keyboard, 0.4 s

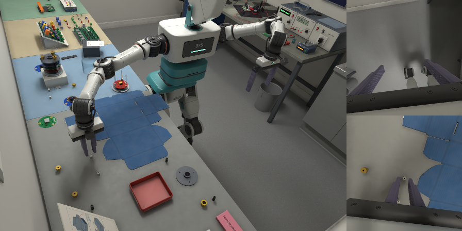R -263 896 692, 0 100 0, 81 0 58, 24. L 524 713 1048, 0 100 0, -86 0 -51, 128. Base. Camera 948, 8 68 73, 99 -11 0

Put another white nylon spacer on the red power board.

R> f14 e7
